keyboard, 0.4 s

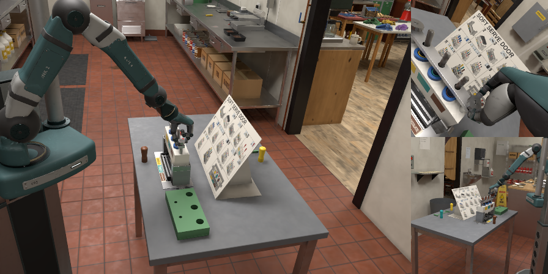R -43 662 1149, 0 100 0, 87 0 49, 13, tips 13 26 124, 15 65 125, 7 44 71. Base. Camera 1714, 4 49 87, 100 -7 0

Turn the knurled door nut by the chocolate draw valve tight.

> z8 thumb -5 -18 3 index 1 17 3
